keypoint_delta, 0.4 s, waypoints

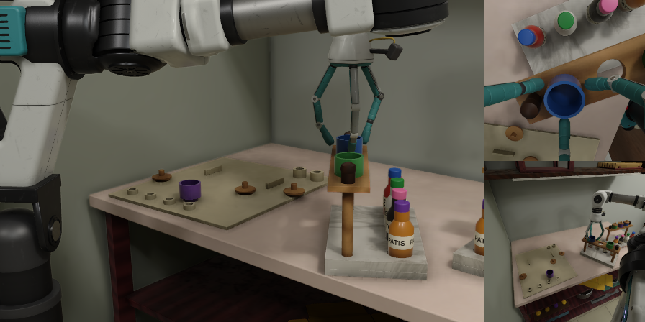R 193 287 1189, -1 100 0, -87 0 -50, 58, tips 0 -35 199, 30 18 199, -31 18 199. Base. Camera 467, -1 26 97, 100 3 0

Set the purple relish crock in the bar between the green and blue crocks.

R489450511506500500498500496t500500500i500500500m500500500
